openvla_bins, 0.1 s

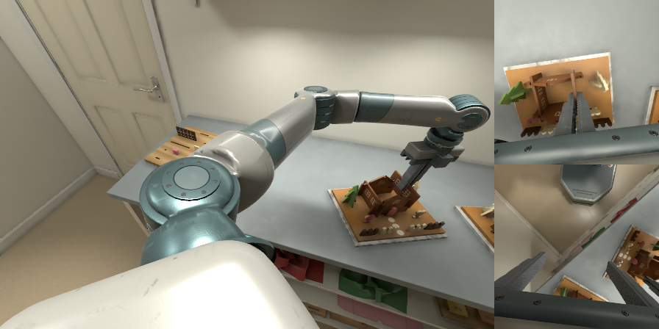R 518 160 270, 0 73 68, -36 -64 68, 128. L 507 69 651, 0 73 68, 99 -7 7, 5. Base. Head 69 43. Camera 604, 0 -73 -68

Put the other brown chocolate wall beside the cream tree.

128 128 128 128 128 128 255 127 129 129 128 128 128 0 128 128 128 128 128
